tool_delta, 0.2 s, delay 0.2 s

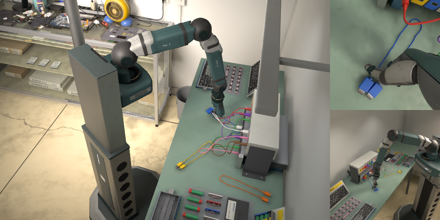R 273 1243 1276, -38 80 47, 49 60 -63, 0, tips 58 48 114, 20 44 119, 5 40 64. Base. Camera 1255, 0 69 72, 100 0 0

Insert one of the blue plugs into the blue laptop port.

R499491511500498497500t500500500i500501501m500500500
